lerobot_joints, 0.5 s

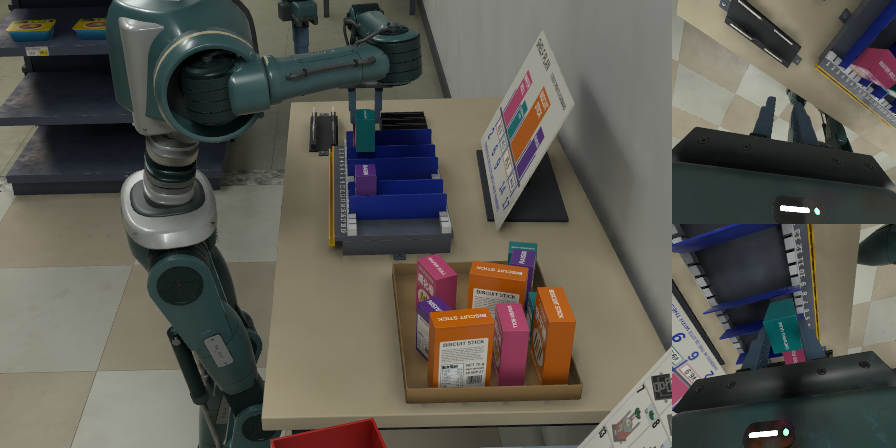R joints 93 1 -97 88 -86 83 11, 393 85 1033, -1 1 -100, -97 25 1, 39. L joints 90 84 -78 131 98 -99 54, 315 330 1102, 0 0 -100, 11 -99 0, 24. Torso joints 483. Base. Camera -88 -1566 1797, 21 83 -51, 97 -26 -3
{"right_j1.pos": 93.1, "right_j2.pos": 0.8, "right_j3.pos": -96.5, "right_j4.pos": 88.3, "right_j5.pos": -86.0, "right_j6.pos": 83.3, "right_j7.pos": 11.2, "right_grip.pos": 36, "left_j1.pos": 89.7, "left_j2.pos": 84.2, "left_j3.pos": -78.1, "left_j4.pos": 131.1, "left_j5.pos": 97.7, "left_j6.pos": -98.7, "left_j7.pos": 54.2, "left_grip.pos": 22, "t1.pos": 483.3, "forward.pos": 0.0, "left.pos": 0.0, "turn_left.pos": 0.0}

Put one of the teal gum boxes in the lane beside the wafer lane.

{"right_j1.pos": 91.9, "right_j2.pos": 0.7, "right_j3.pos": -98.3, "right_j4.pos": 89.4, "right_j5.pos": -88.3, "right_j6.pos": 81.7, "right_j7.pos": 13.1, "right_grip.pos": 32, "left_j1.pos": 89.7, "left_j2.pos": 84.1, "left_j3.pos": -78.1, "left_j4.pos": 131.1, "left_j5.pos": 97.7, "left_j6.pos": -98.8, "left_j7.pos": 54.2, "left_grip.pos": 22, "t1.pos": 483.3, "forward.pos": 0.0, "left.pos": 0.0, "turn_left.pos": 0.0}
